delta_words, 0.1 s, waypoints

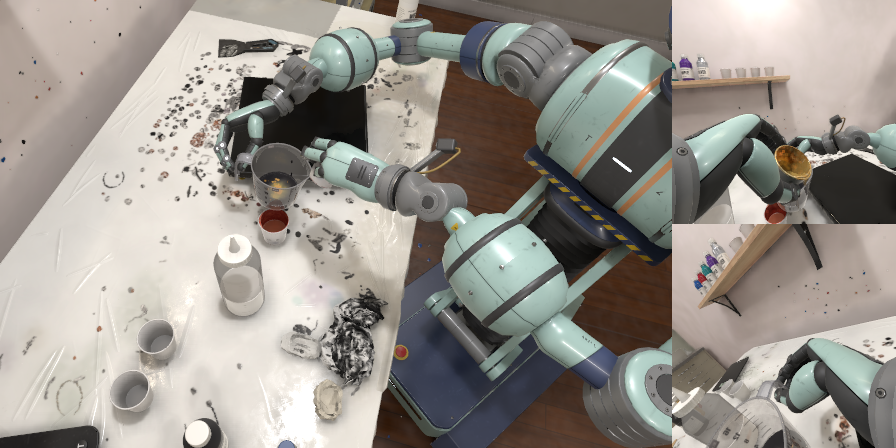R -127 698 570, -3 44 -90, -100 2 5, 0, tips 17 42 123, 23 57 123, 7 57 121, -12 68 122. L 41 596 507, -25 75 61, 91 40 -12, 45, tips 15 -15 124, 23 -77 125, 6 -74 125, -10 -41 61. Camera 849, 7 84 54, 100 -8 0

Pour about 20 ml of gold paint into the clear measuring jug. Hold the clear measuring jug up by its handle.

R left 67 up 2 away 28 tipaway 0 close 1t504525487i498489495m499488493 L right 45 down 8 away 17 tipaway 7 ccw 2 tipright 6 close 15t500497499i500502500m500502500r500500501
